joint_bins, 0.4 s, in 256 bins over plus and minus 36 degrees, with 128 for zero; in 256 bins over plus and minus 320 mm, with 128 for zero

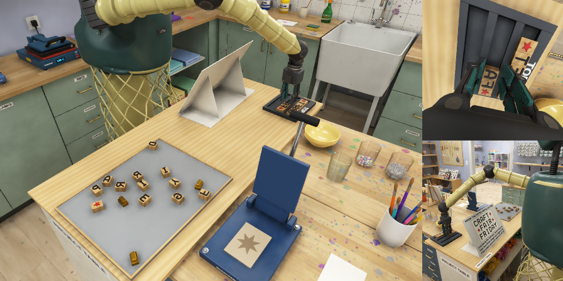R joints 106 -7 45 72 126 55 -24, 795 205 59, 1 -1 -100, 100 -10 1, 38. Torso joints 756. Base. Camera 1212 -1014 770, -46 64 -62, 81 58 0

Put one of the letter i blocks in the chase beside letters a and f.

139 140 127 146 131 126 130 111 128 128 128 128
